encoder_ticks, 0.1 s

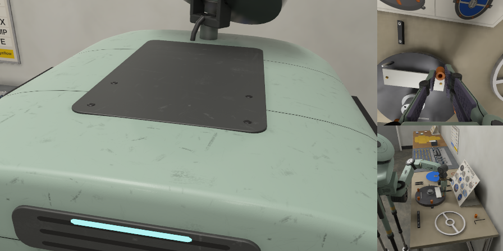R joints -76 107 72 121 66 96 -55, 601 77 83, 0 0 -100, 12 -99 0, 20. Torso joints 603. Base. Camera -399 -59 589, 88 13 -45, 17 -98 4
1183,3269,2869,3420,2801,3139,1419,20,603,0,0,2048

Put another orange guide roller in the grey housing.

1182,3260,2886,3432,2817,3126,1415,14,603,0,0,2048
